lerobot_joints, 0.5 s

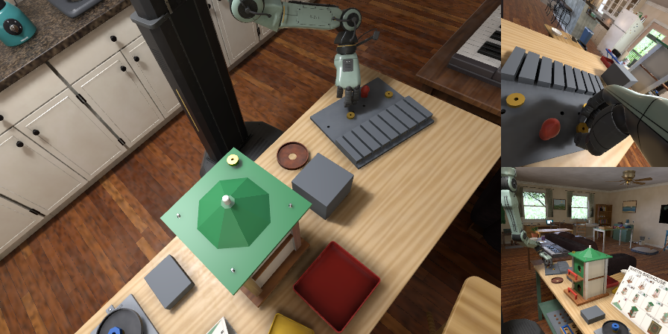R joints -43 10 61 -36 -82 110, 465 195 41, 0 0 -100, 53 -85 0, 18, tips 20 37 148, 30 74 149, 8 75 150, -13 50 69. Torso joints 826. Base. Camera 770 -559 915, -43 31 -85, 78 60 -18
{"j1.pos": -43.4, "j2.pos": 10.0, "j3.pos": 61.3, "j4.pos": -36.4, "j5.pos": -81.6, "j6.pos": 110.3, "grip.pos": 16, "thumb_x.pos": 20.1, "thumb_y.pos": 37.1, "thumb_z.pos": 148.5, "index_x.pos": 30.4, "index_y.pos": 74.2, "index_z.pos": 149.4, "middle_x.pos": 8.5, "middle_y.pos": 75.1, "middle_z.pos": 149.7, "ring_x.pos": -13.4, "ring_y.pos": 50.0, "ring_z.pos": 69.3, "t1.pos": 825.8, "forward.pos": 0.0, "left.pos": 0.0, "turn_left.pos": 0.0}

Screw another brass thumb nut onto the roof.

{"j1.pos": -35.4, "j2.pos": 6.4, "j3.pos": 77.7, "j4.pos": -36.0, "j5.pos": -85.1, "j6.pos": 91.3, "grip.pos": 3, "thumb_x.pos": 20.8, "thumb_y.pos": 49.0, "thumb_z.pos": 145.5, "index_x.pos": 29.5, "index_y.pos": 69.4, "index_z.pos": 147.9, "middle_x.pos": 8.2, "middle_y.pos": 68.3, "middle_z.pos": 147.0, "ring_x.pos": -13.4, "ring_y.pos": 51.0, "ring_z.pos": 67.3, "t1.pos": 825.8, "forward.pos": -0.1, "left.pos": 0.0, "turn_left.pos": 0.0}
